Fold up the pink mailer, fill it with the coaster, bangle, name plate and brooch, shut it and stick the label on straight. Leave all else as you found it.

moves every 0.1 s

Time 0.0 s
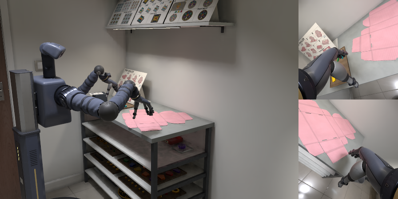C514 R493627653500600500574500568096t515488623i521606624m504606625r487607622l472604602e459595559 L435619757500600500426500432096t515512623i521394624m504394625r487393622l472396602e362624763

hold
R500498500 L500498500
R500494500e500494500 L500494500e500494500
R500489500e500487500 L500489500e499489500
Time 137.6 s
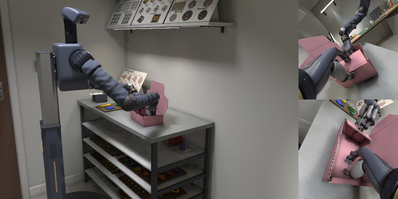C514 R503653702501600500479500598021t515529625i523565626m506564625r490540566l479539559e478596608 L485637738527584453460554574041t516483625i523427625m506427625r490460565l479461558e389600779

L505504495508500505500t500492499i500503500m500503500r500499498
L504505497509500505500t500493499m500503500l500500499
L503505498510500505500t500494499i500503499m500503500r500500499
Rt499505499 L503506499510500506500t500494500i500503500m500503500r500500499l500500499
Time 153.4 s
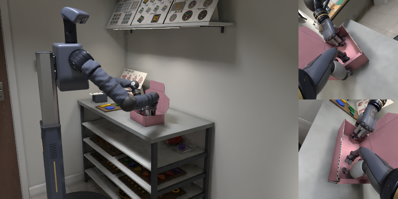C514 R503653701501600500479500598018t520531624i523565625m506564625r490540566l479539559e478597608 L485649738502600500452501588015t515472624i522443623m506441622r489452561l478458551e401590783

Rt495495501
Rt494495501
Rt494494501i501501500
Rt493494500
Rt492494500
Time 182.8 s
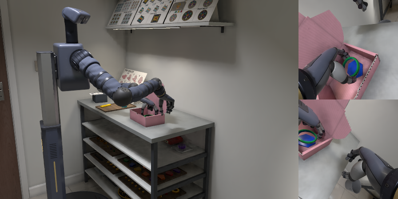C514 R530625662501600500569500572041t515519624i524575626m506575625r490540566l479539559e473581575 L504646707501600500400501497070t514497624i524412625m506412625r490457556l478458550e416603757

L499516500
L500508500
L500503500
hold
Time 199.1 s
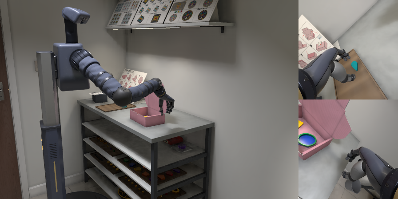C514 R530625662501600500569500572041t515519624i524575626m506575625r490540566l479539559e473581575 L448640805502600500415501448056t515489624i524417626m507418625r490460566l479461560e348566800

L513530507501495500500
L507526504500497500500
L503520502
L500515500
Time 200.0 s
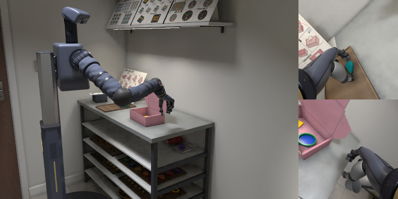C514 R530625662501600500569500572041t515519624i524575626m506575625r490540566l479539559e473581575 L451652806501600500417501445057t514490624i524417626m507418625r490460566l479461560e354577797

Lt501487500i500512500m500512500
Li500512500m500512500
Li500506500m500506500
Lt501500500m500501500
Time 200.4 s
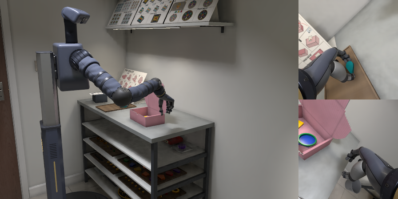C514 R529625662501600500569499572041t515519624i524575626m506575625r490540566l479539559e473581575 L450652806501600500417501445043t514487625i524429626m507428626r490460566l479461560e354577797

L501505501t501495499i500502499m499503499l500500499
Lt501490499i499504499m499504498r500500497l500500498
Lt502486499i499505499m500505499l501500497
L499502500i499504499r500500497
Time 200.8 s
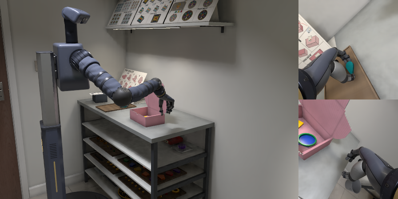C514 R530625662501600500569500572041t515519624i524575626m506575625r490540566l479539559e473581575 L451652806501600500417501445042t514488624i523430625m506430625r490460564l479461558e354577797

L500498500t502485499i500505499m500505499r500500497l501499497
L501493501r500500497
L500488501i499506499m500506498r500500497l500500498
L499482500t501487498r500500497l500500498e498488505
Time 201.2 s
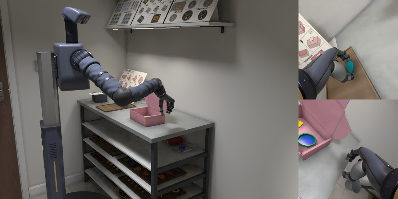C514 R530625662500600500569500572041t515519624i524575626m506575625r490540566l479539559e473581575 L451650807501600500417501445041t515486625i524430625m506430625r490460560l479460555e353576797

L500477499e498485506
L501471500r500499497l500499498
L500467501
L500473500
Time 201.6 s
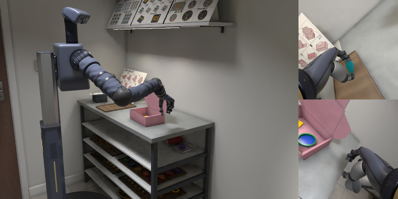C514 R530625662500600500569500572041t515519624i524575626m506575625r490540566l479539559e473581575 L451637807502600501417502444041t515486624i524430625m507430625r491459557l479460552e351568800

L500488499t500487499r499499499l500499499
L500497500
hold
Lt501487498r500499499l500499499
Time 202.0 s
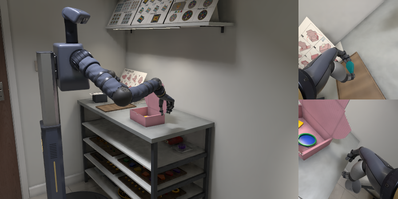C514 R530625662500600500569500572041t515519624i524575626m506575625r490540566l479539559e473581575 L451634807501600501417502445041t514486625i524430625m507430625r490458557l478459552e351567800

hold
L500500498
L503499492500501500500
L508498483500503500500
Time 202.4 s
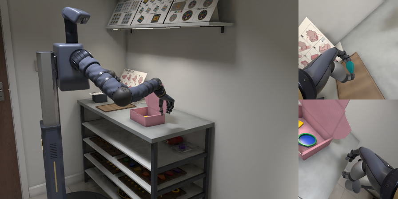C514 R530625662500600500569500572041t515519624i524575626m506575625r490540566l479539559e473581575 L451634805501600500417501445041t514486624i524430625m507430625r490458556l478458551e351568800

L514497470500506500500
L518496459500508500500
L521495453500510500500
L522495450500510500500
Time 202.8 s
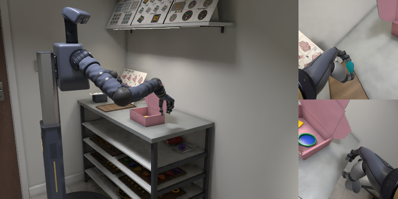C514 R530625662500600500569500572041t515519624i524575626m506575625r490540566l479539559e473581575 L459632789502600500411501455041t514486624i524430625m507430625r490458556l478458551e358575799

L522494450500510500500
L522494449500510500500e531520491
L522495450500510500500e534518489
L522495450500511500500
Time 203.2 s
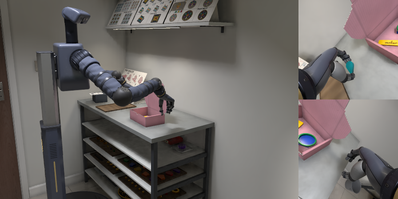C514 R530625662501600500569500572041t515519624i524575626m506575625r490540566l479539559e473581575 L468630769502600500405502467041t514486624i524430625m507430625r490458556l478458551e372585794

L523495450500510500500
L524496450500510500500
L525498451500509500500
L527500453500509500500
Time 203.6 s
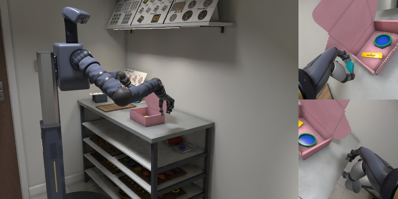C514 R530625662500600500569500572041t515519624i524575626m506575625r490540566l479539559e473581575 L480628744501600500401501484041t514486624i524430625m507430625r490458556l478458551e389593786

L527504455499508500500e537509477
L526508460499507499500
L519516471500505499500
L511526482500503500500
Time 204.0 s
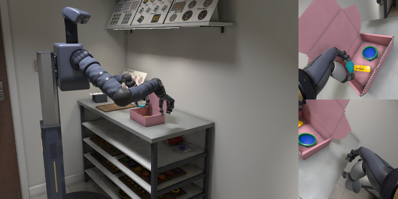C514 R530625662500600500569500572041t515519624i524575626m506575625r490540566l479539559e473581575 L492633727501600500400501495041t514486624i524430625m507430625r490458556l478458551e403597776

L505533491
L501536498
L499532500
L499525500500500499500
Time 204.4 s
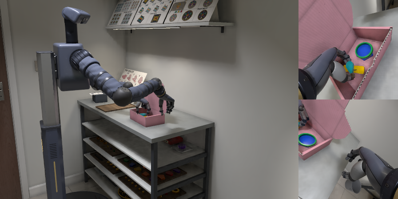C514 R530625662501600500569500572041t515519624i524575626m506575625r490540566l479539559e473581575 L493647725501600500400501496041t514486624i524430625m507430625r490458556l478458551e402601771

L500516500
L500508500
L499504500
hold
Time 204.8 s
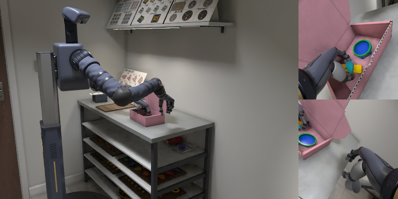C514 R530625662501600500569500572041t515519624i524575626m506575625r490540566l479539559e473581575 L493651725502600500400502496041t514486624i524430625m507430625r490458556l478458551e401603770

hold
L501500500500500500500
hold
L500501500
hold
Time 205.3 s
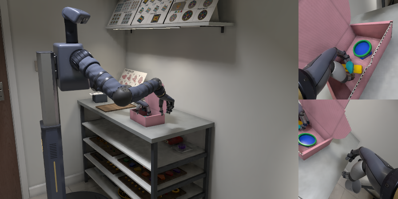C514 R530625662500600500569500572041t515519624i524575626m506575625r490540566l479539559e473581575 L493651725502600500400502496041t514486624i524430625m507430625r490458556l478458551e401603770

hold
L500500500
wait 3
Lt501492499i500504499m500504499
Lt500499500i500501500m500501500
Lt500501500i500499500m500499500
Lt500502500i500497500m500497500
Lt500503500i500496500m500496500
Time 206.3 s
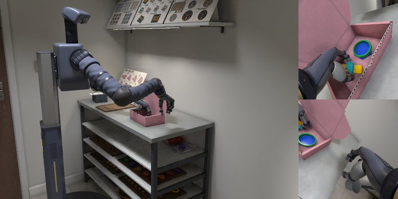C514 R530625662500600500569500572041t515519624i524575626m506575625r490540566l479539559e473581575 L493651725502600500400502496046t514488624i524428625m507428625r490458556l478458551e401603770

Lt500503500i500496500m500496500
Lt500501500i500494500m500494500r500501502l500501501
Lt501497500m500495500r500502506l501503503
L500498500t501496500r500501505l500501504
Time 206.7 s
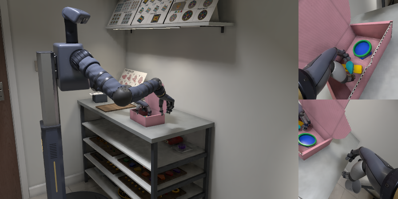C514 R530625662500600500569500572041t515519624i524575626m506575625r490540566l479539559e473581575 L493651725502600500400502496052t514489624i524422625m507421626r490459559l478460553e401603770

L499494501r500501503l500501503
L498486502500500501500i500499500r500500502l500499504
L499474501r500500502l501501504
L500466500r500500502l501501504
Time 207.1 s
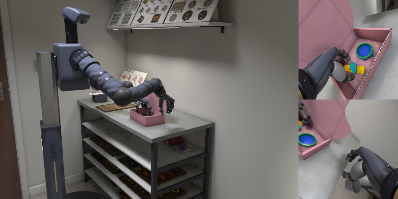C514 R530625662500600500569500572041t515519624i524575626m506575625r490540566l479539559e473581575 L493644725502600500400502496051t514486624i524421625m507421626r490459562l478460557e402601772

L500463500r500500502
L500466500r500500502
L500475500r500500502
L500485500r500500502
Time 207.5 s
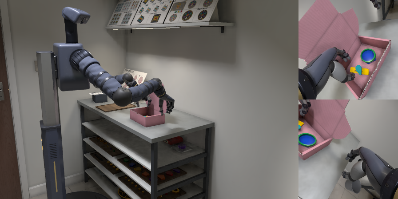C514 R530625662500600500569500572041t515519624i524575626m506575625r490540566l479539559e473581575 L493630725502600500400502496051t514486624i524421625m507421626r490460565l479461559e405597774

L500494500
hold
hold
R501498502503501502500t500501500i500499500m500499500 L499493500500498498500t501498500i500501500m500501500
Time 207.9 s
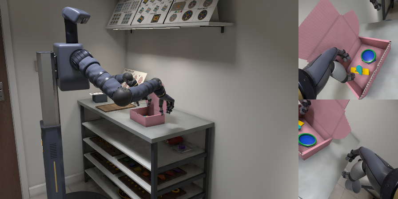C514 R530625662500600501569500572041t515519624i524575626m506575625r490540566l479539559e473581575 L493629725502600500400502496051t514486624i524421625m507421626r490460566l479461559e406597774

R502495505505503503500 L499484500500496496500t501494500i500503500m500503499r500500499l500500499e501497503
R504492508508505505500 L497473499499494494500t500497500m500504500r499500500l500500501e502496503
R506489511512506507500t500501500i500499500m500499500 L496463498499491492500t500495500i500505500m500505500r500500501e503497501
R507488511513507508500 L496458498499489491500t500496500i500505500m500505500r500500501l500500501e506497498
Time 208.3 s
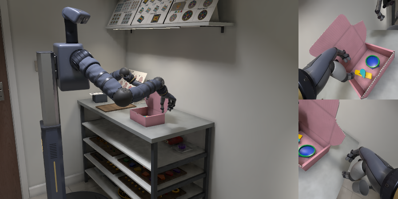C514 R532621667491598515575496566039t515520624i524574626m506574625r490540566l479539559e474582576 L492615725513599499402512484041t515481624i524425625m507426625r490460566l479461560e406596775

R506489511513507508500 L497456497499489490500i500505500e509496497
R506489512513507508500 L500456499499489490500t500499500i500501500m500501500
R506489512513507509500 L504457503499489490500t500495499i500503499m500503499r500500498l501500498
R506489512513507509500 L511460507499490491500t500499500i500501500m500501500r500500499l500500499
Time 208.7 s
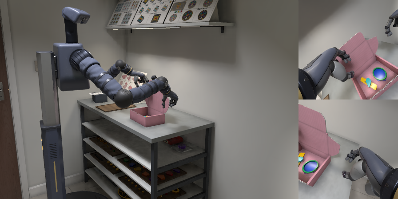C514 R534616673481591536582495557038t515520624i524573626m506573625r490540566l479539559e474583578 L493595725528596501409527468033t515477624i524429625m507429625r490460565l479461559e411594773

R506489513514507508500i500499500 L517462510499490491500t500496500i500503500m500502500r500500499
R506490513513508508500t500501500 L521464511499490491500t500502501i500499501m500499501r500500501l500500501
R506490512513508508500 L523467512499490491500t500501500i500499500
R506490512513507508500m500499500 L524478514500492493500e513488498
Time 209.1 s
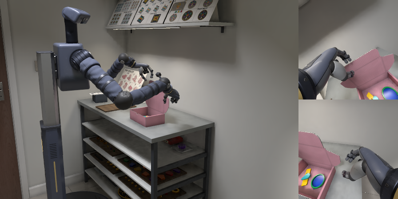C514 R536611679476581553588495547037t515521624i524572625m506573625r490540566l479539559e474587581 L502581730539592504418537456034t515477624i524429626m507429625r490460566l478461560e419589770

R506489512513507508500 L524489514500495495500e508491501
R505490513513507508500 L519498512500497497500e503496501
R505490512513507507500 L513503509
R503492509510505506500 L507503504
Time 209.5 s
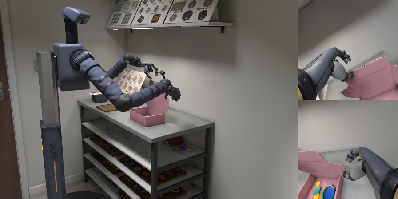C514 R539606685473564572593499536037t515521624i524572625m506573625r490540566l479539559e473590585 L511579735543590506422540451034t515478624i524429625m507429626r490460566l479461560e421586771

R502495506506503504500
R501498503503502502500
hold
hold
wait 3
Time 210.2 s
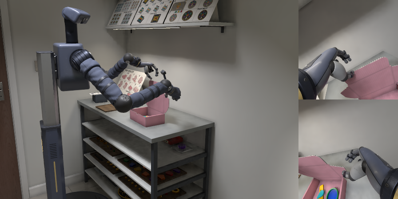C514 R539605687473560575594500534037t515521624i524572625m506573625r490540566l479539559e473592586 L511580735543590506422540452034t515478624i524429625m507429626r490460566l479461560e421586770

R500499500
hold
hold
hold
L498508500500500499500t500498500i500501500m500502499
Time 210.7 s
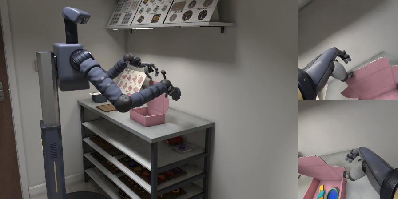C514 R539605687473560575594500534037t515521624i524572625m506573625r490540566l479539559e473592586 L511580735543590507423541452034t515478624i524429625m507429626r490460566l479461560e421586770

L497517499t500492499i499504500m500505499r500500498l500500498
L497520499500500499500t500499500i500501500m500501500r500501500l501500500
L499519500t500492499i499504499m500504499r500500498l500500499
L500516500t500500501i500503500m500502501r500500501l500500501
